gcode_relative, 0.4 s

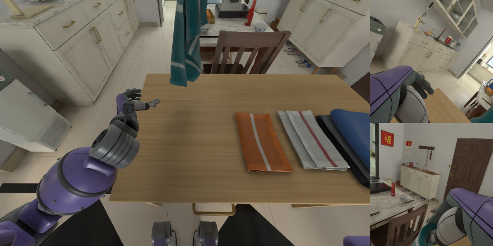R 612 -28 1265, 51 -5 -86, 38 -88 28, 0, tips 10 40 125, 22 50 126, 5 54 126, -13 47 122. L 506 130 911, 78 -49 -39, -53 -85 -1, 64, tips 15 -7 124, 21 -86 125, 4 -87 125, -13 -87 122. Base. Head 0 54. Camera 182 0 1214, 58 0 -81, 0 -100 0

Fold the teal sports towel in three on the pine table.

T1 G91 G1 X2.9 Y6.8 Z-1.8 A7.0 B-3.9 C-7.4 S0.5
T2 G91 G1 X5.7 Y-6.4 Z-1.6 A-0.4 B-0.6 C5.1 S66.2
T2 M100 (index) 0.1 -1.2 0.0
T2 M100 (middle) 0.0 -1.2 0.0
T2 M100 (ring) 0.0 -1.2 0.0
